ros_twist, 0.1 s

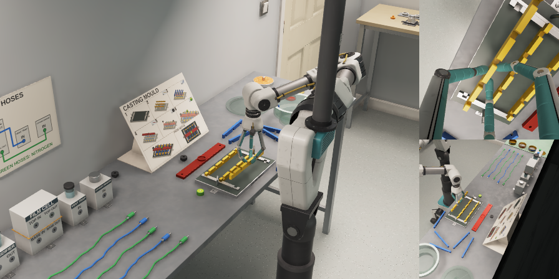R 354 -405 80, -1 3 -100, 100 -9 -1, 17, tips 0 -7 200, 15 11 199, -16 10 199. Base. Camera -418 1357 1298, 41 -76 -51, -88 -48 0

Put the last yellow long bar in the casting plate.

twist: {linear: {x: -0.007, y: -0.006, z: -0.067}, angular: {x: 0.00, y: 0.00, z: 0.00}}
gripper: {position: 0.002}
thumb: {thumb_x: 0.000, thumb_y: 0.000, thumb_z: 0.000}
index: {index_x: 0.000, index_y: 0.000, index_z: 0.000}
middle: {middle_x: 0.000, middle_y: 0.000, middle_z: 0.000}
cmd_vel: {linear: {x: 0.000, y: 0.000}, angular: {z: 0.00}}
